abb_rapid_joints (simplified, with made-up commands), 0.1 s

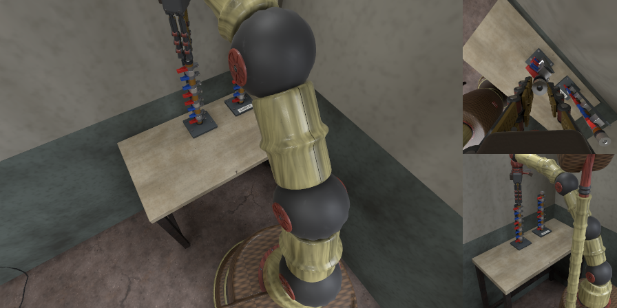R joints -13 26 8 55 0 91 -52, 688 151 1086, 0 0 -100, 91 -42 0, 27. Torso joints 22. Base. Camera 44 176 1498, 51 -13 -85, -25 -97 0
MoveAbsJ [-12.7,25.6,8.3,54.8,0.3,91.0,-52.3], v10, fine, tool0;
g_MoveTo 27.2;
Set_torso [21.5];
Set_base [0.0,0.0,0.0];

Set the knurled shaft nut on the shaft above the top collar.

MoveAbsJ [-12.6,25.1,8.9,55.7,0.4,90.0,-52.3], v40, fine, tool0;
g_MoveTo 17.6;
Set_base [0.1,-0.1,0.0];
